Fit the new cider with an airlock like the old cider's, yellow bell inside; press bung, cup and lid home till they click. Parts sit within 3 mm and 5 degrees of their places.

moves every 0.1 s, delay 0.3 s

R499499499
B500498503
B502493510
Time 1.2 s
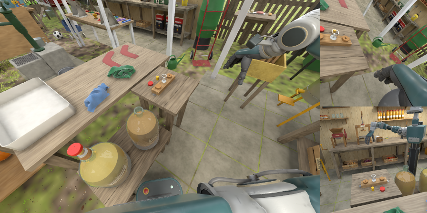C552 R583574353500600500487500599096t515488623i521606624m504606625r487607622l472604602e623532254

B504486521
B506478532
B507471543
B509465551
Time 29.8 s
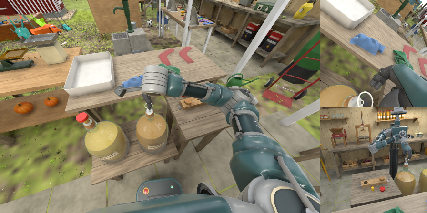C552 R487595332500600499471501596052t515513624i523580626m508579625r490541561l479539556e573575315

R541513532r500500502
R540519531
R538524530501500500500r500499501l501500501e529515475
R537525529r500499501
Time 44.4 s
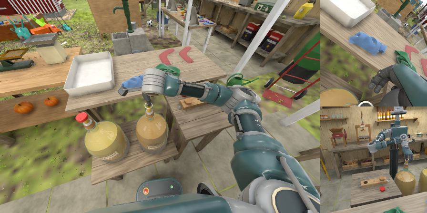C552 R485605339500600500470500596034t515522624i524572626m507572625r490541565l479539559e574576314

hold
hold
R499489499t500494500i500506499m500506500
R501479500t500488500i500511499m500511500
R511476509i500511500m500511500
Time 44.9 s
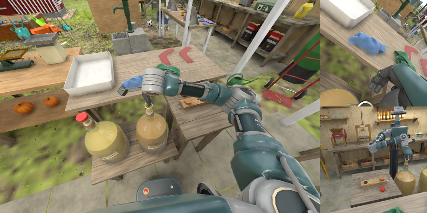C552 R485604339500600500471500596034t515522624i524572626m507572625r490541565l479539559e574576314

R522481519
R532498527
R536515530
R537525531500499501500e532505479
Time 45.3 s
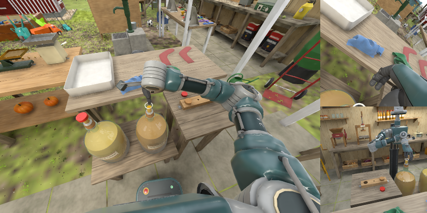C552 R487598341500600500471500596053t515513624i524581625m507581625r490541565l479539559e575573315

R536526532
R536527531
R536527531501500500500
R537526531
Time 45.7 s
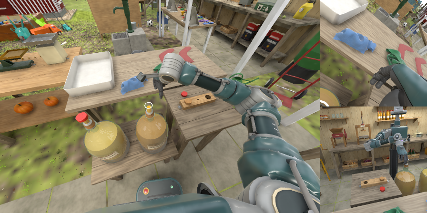C552 R503603355500600499470501595058t515510624i524583625m507584625r490541565l479539559e590573306

R537526531
R536526531501499500500
R536526532
R536526531
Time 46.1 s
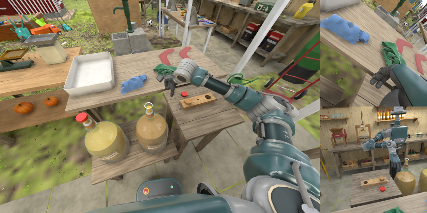C552 R516613367500600499469501595058t515510624i524583625m507584625r490541565l479539559e595576301

R536526531e501503498
R534526529e498502501
R530525526
R521523517
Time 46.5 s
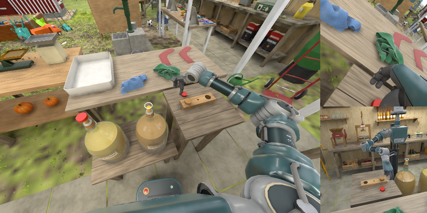C552 R532625381500600499468501595058t515510624i524583625m507584625r490541565l479539559e598578298

R511518509
R504509503501500500500
hold
hold
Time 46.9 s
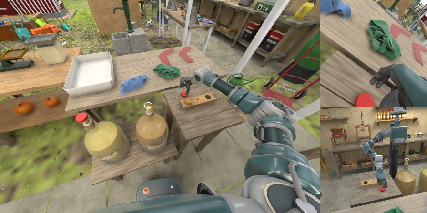C552 R544636392500600499468501595058t515510624i524583625m507584625r490541565l479539559e596580299

hold
hold
R500507499
R500515499
R499518499
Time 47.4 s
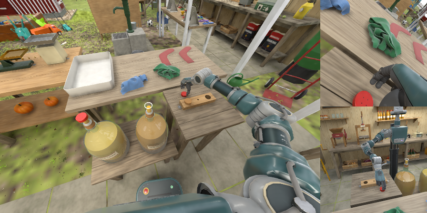C552 R545638393500600500468500595058t515510624i524583625m507584625r490541565l479539559e596581299

R499515499
R499509499
hold
hold
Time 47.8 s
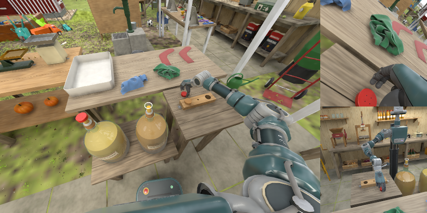C552 R546644393500600500468500595058t515510624i524583625m507584625r490541565l479539559e595583299

hold
hold
hold
R500498499
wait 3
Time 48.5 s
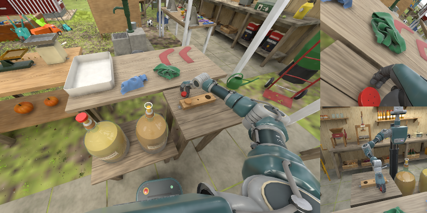C552 R546646393500600500468500595058t515510624i524583625m507584625r490541565l479539559e594584299

R498500498t500506500i500495500m500495500
R498501498
Ri500495500
Rt500504500i500495500m500495500
Rt500504500i500495500
Ri500495500m500495500
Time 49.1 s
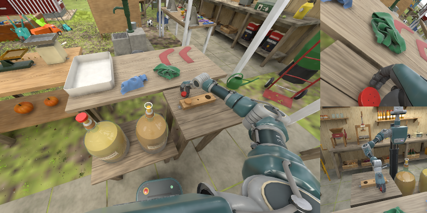C552 R545646393500600500468500595051t515514624i524580625m507580625r490541565l479539559e594584298

Rt500499500i500495500m500499500
R499497498t500509499i499496499m499496499
R498489498t502529493i498487497m499488496r500500498l500500498
R497478496t505546483i498480494m499480493r500500497
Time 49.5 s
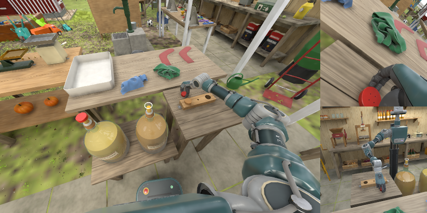C552 R545646393500600500468500595043t515517624i524575626m507576625r490541565l479539559e594584298

R489466489t505548480i498476493m499477492l501500497
R480460480t505548479i497474492m499475491r500500497
R472463472r500500497l501501498
R467468466i497474492l500500498
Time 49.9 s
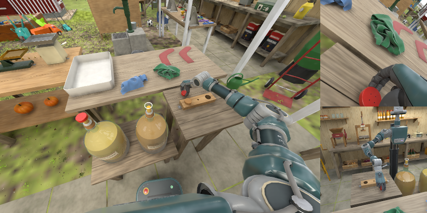C552 R545642393500600500468500595039t515520624i524574625m506575625r490541564l478540558e595582298

R464473463r500500497l500500498e504493499
R463474463e500492503
R462475463499501500500r499501497l500501498
R462475462
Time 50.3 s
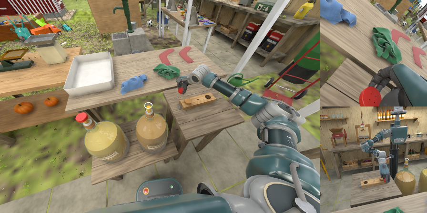C552 R535627382500600501468499595038t515520624i524573625m504574625r490541561l479540555e599578296

R463475462
R463475462499500499500r500501499l500501498
R463475463
R463474463
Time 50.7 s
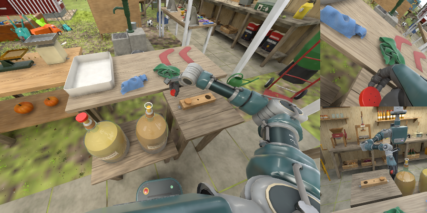C552 R520616367500600501469499595038t515520624i525573625m505574625r490541558l478541553e598576298

R463475462i496474492r500501499e477493519
R463475463
R464477464500501500500
R466481466
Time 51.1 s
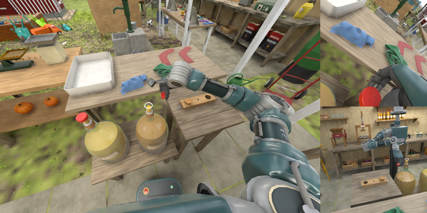C552 R505606351500600500470500595038t515520624i525573625m505574625r490542557l478542551e591575304

R474490473
R483499482499500499500
R492503491
hold
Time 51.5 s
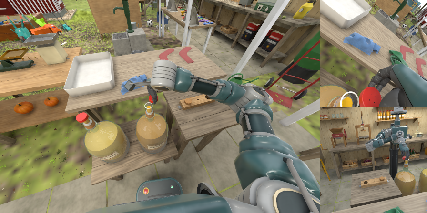C552 R491596336500600501471499596038t515520624i524573625m504574625r490543556l478542551e578573313

hold
hold
hold
hold
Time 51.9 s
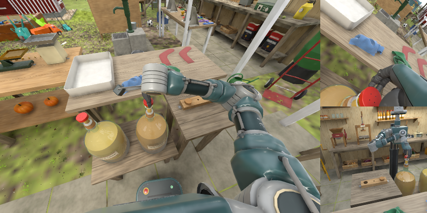C552 R487596332500600500471500596038t515520624i524573625m504574625r490543556l478542551e573573315

R499500499
hold
R498500499
hold
R499500499
hold
R499504499
